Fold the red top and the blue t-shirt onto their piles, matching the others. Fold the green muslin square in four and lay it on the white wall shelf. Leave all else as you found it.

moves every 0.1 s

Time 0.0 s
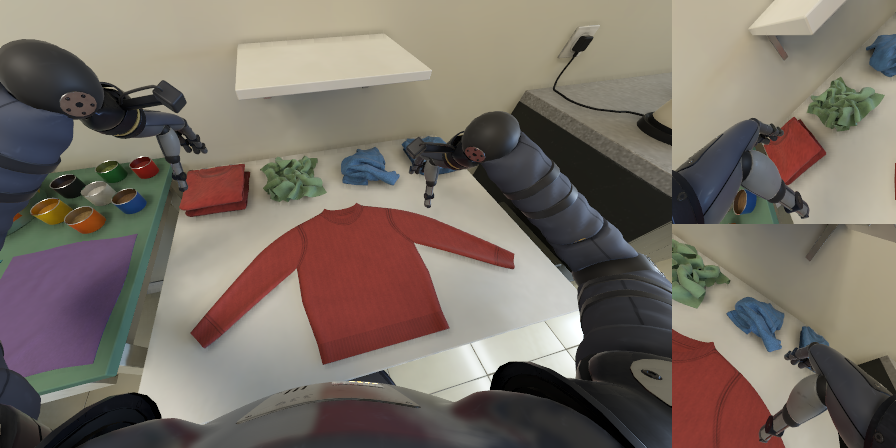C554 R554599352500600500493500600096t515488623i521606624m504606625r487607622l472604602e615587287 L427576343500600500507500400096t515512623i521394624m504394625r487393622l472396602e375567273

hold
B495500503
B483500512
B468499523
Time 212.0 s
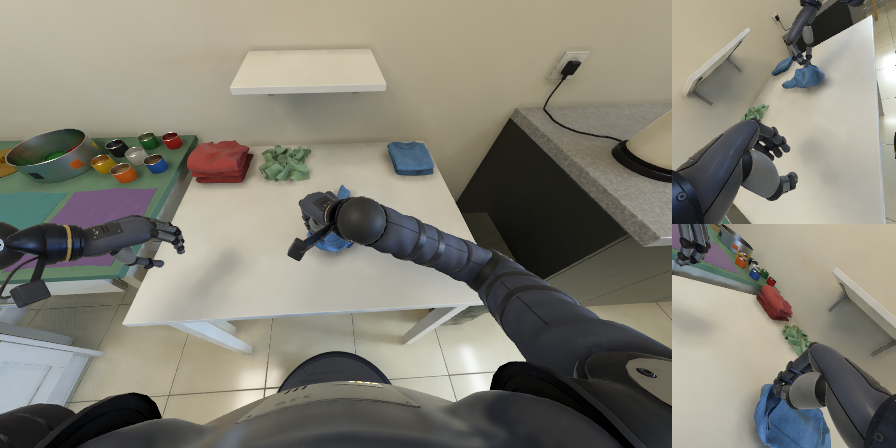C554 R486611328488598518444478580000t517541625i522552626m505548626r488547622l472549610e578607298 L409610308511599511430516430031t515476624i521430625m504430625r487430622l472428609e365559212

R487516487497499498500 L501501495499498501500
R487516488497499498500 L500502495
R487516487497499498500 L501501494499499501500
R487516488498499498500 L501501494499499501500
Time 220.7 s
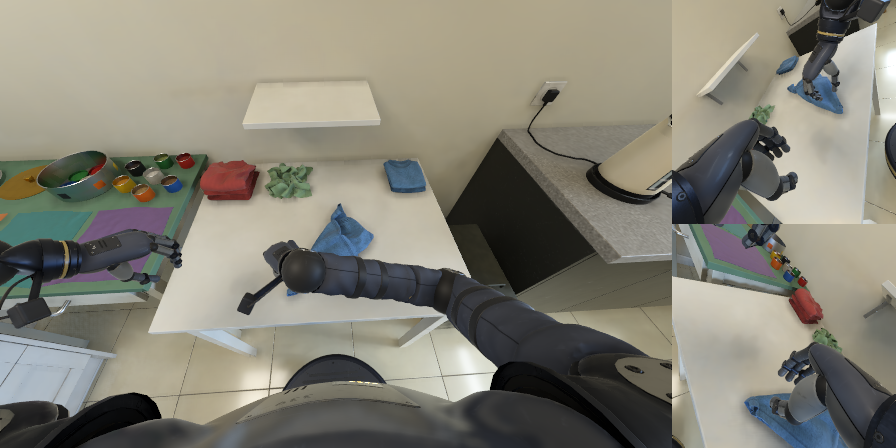C554 R467635310497600504438495578032t515523624i521570625m504570625r487570621l472572610e560616292 L410611301506600507434509425031t515476624i521430625m504430625r487430622l472428609e367530215

Le503484507
Le504484508
Le504484508
Le504485508
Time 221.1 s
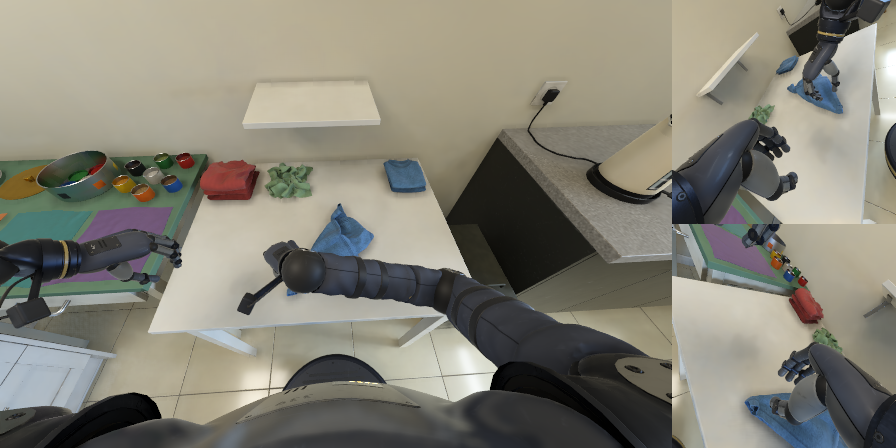C554 R467635310497600504438495578032t515523624i521570625m504570625r487570621l472572610e560616292 L410611301506600507434509425031t515476624i521430625m504430625r487430622l472428609e369523218

R501499500
R506500502500499500500 L502501500e502493505
R512500504500498500500 L504502500e501496505
R521500508500497501500 L507503500
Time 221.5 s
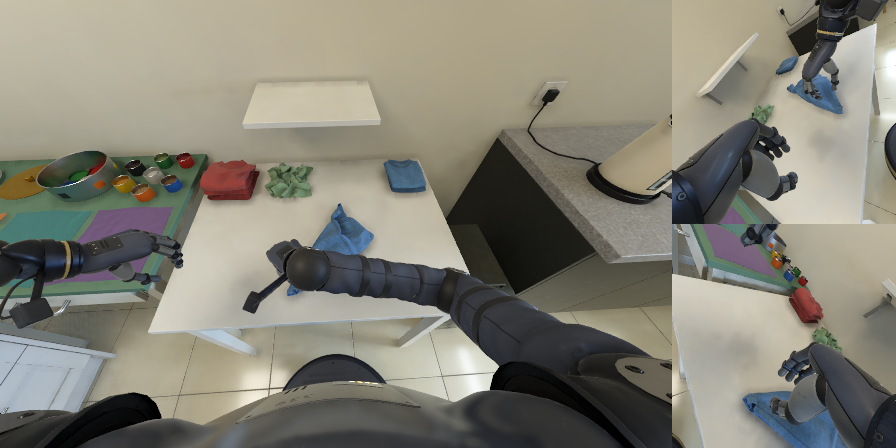C554 R470635311497600504437495577032t515523624i521570625m504570625r487570621l472572610e563616292 L411612301506600507434509425031t515476624i521430625m504430625r487430622l472428609e370519221

R528500510500497501500 L509505501501501500500
R533500511500496501500 L511507500501501499500
R534500512500496500500 L513508501501501499500
R533501511501496500500 L514510501501501499500
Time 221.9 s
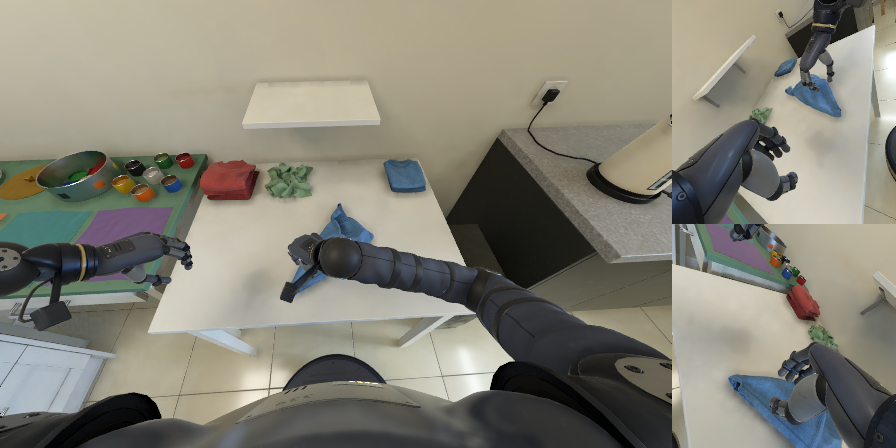C554 R483635316496600504432494573032t515523624i521570625m504570625r487570621l472572610e578613291 L415614301507599508433510426031t515476624i521430625m504430625r487430622l472428609e369520224

R533501511501496501500 L515511501
R533501510500496501500e539485493 L516510501501501499500
R532501509500496501500e537483493 L516511500501502499500
R531501508500496500500 L517512500
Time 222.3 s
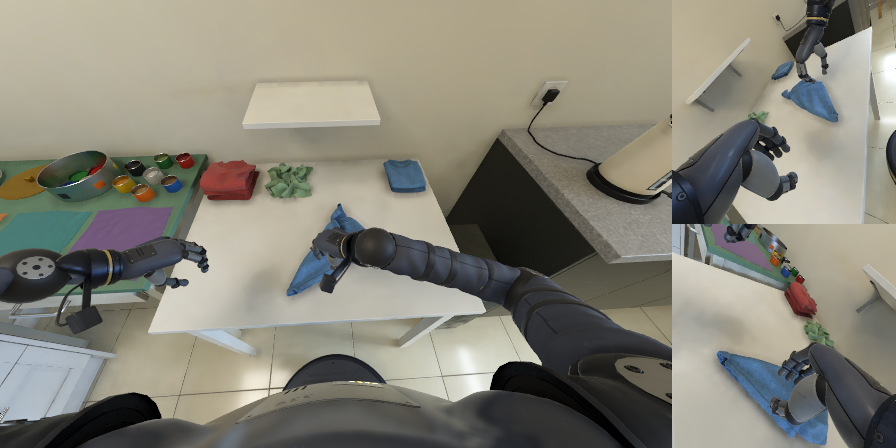C554 R496635320494600505428492569032t515523624i521570625m504570625r487570621l472572610e595608288 L422619302508599509432512428031t515476624i521430625m504430625r487430622l472428609e368522231

R530501508500496500500 L517513501501501500500
R529502508501496501500 L518513502501501500500
R529502507501496501500 L519513501501501499500
R529502506501497501500 L520514500501501499500
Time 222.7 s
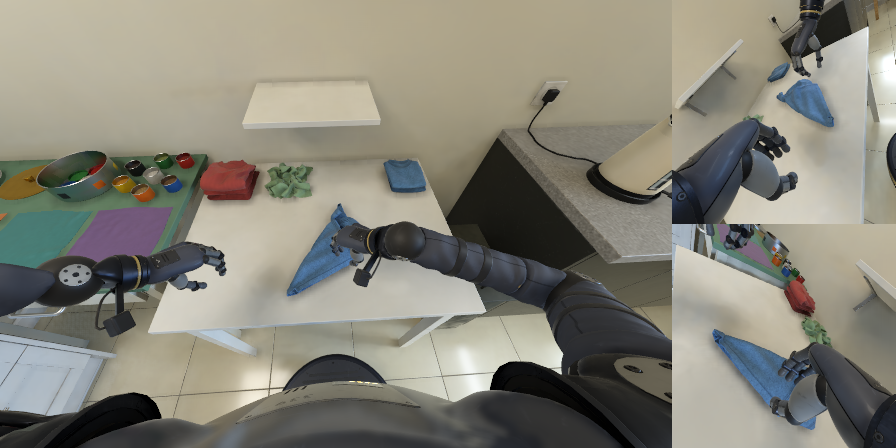C554 R509636323493600506424491565032t515523624i521570625m504570625r487570621l472572610e608601283 L429625302509599510431513429031t515476624i521430625m504430625r487430622l472428609e369522244

R528502505501497502500 L521515499
R527503505501497502500 L523517498500501500500e512502545
R527503505501497501500 L525518498500502500500e513507545
R525504504501497501500 L525518498e511515538
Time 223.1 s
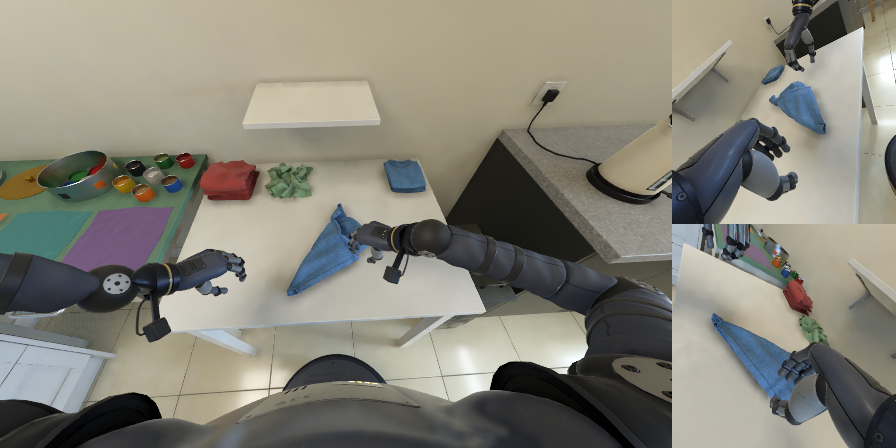C554 R521637325491599507421488561032t515523624i521570625m504570625r487570621l472572610e619593276 L439632302509599510430513430031t515476624i521430625m504430625r487430622l472428609e374524263

R522504503501498501500 L523517498
R516503502500498501500 L517513498
R511501501 L512509498500501500500
hold
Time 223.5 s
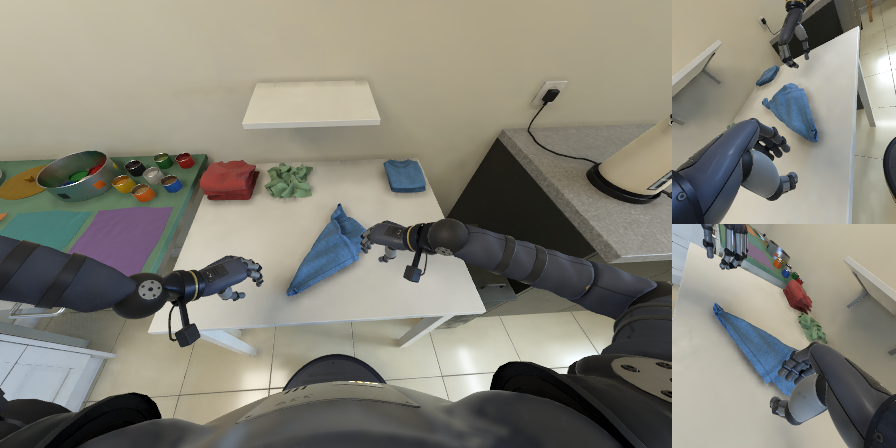C554 R528638326489599508420487558032t515523624i521570625m504570625r487570621l472572610e624588272 L447638301509599509429513431031t515476624i521430625m504430625r487430622l472428609e378529274

R502500500 L502501500
hold
hold
hold
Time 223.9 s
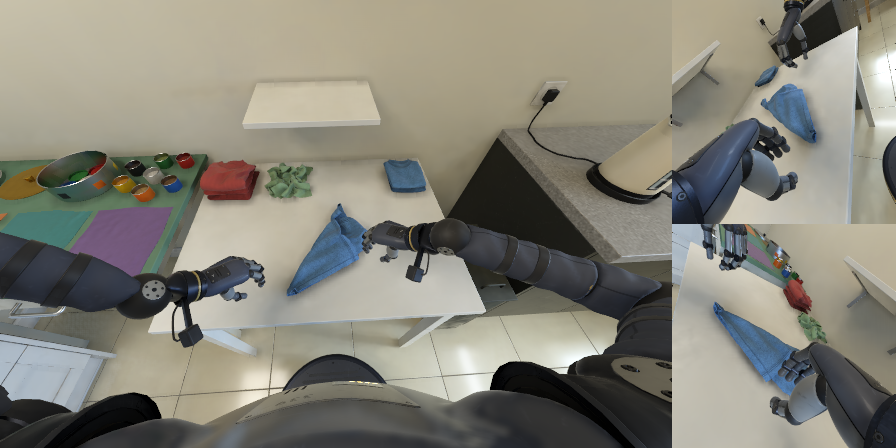C554 R529638326489599508420487558032t515523624i521570625m504570625r487570621l472572610e624587272 L448638301509599509429513431031t515476624i521430625m504430625r487430622l472428609e378530275

Le491508489
Le484514481
Le482515478
L499500499e486516480
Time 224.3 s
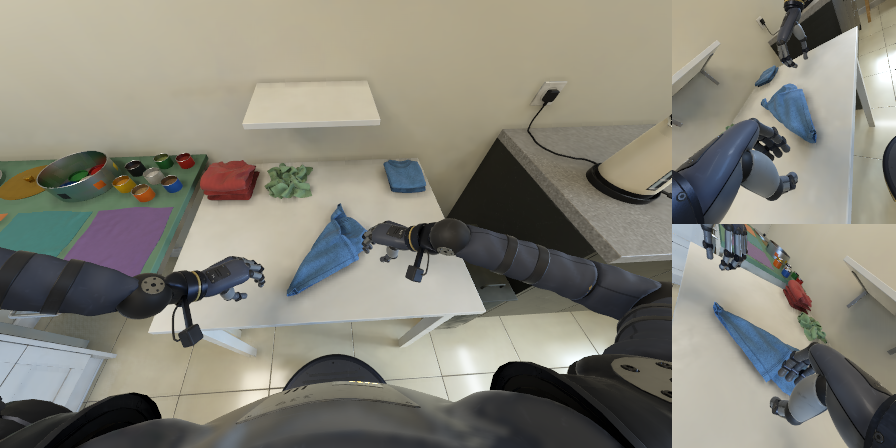C554 R529638327489599508420487558032t515523624i521570625m504570625r487570621l472572610e624587272 L448638301509599509429513431031t515476624i521430625m504430625r487430622l472428609e373534269

Le487515481
Le489515482
Le490514483
hold
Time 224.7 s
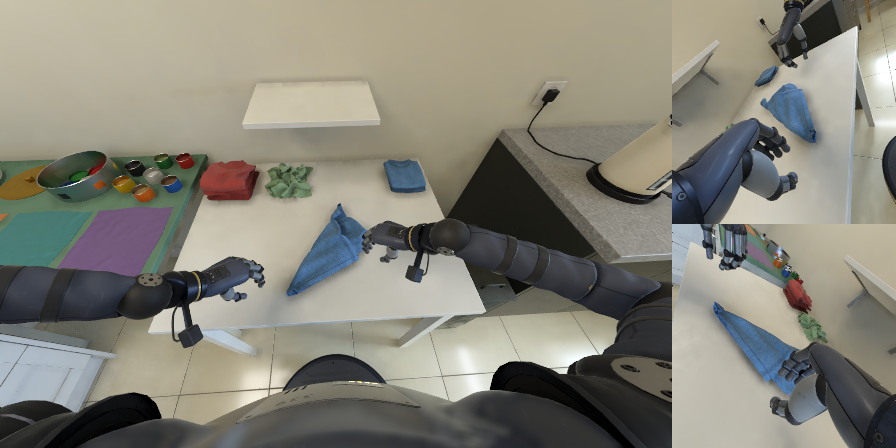C554 R529639326489599507420487558032t515523624i521570625m504570625r487570621l472572610e624587272 L448639301509599509429513431031t515476624i521430625m504430625r487430622l472428609e368541261

hold
hold
hold
L499500501501499500500
